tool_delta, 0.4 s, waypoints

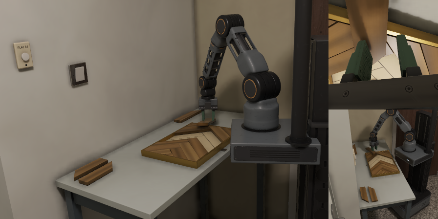R 194 531 1692, -2 100 -2, 99 1 -14, 38. Base. Camera 602, -2 27 96, 100 7 0

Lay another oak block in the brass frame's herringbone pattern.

R564495508507483526520 B500500500
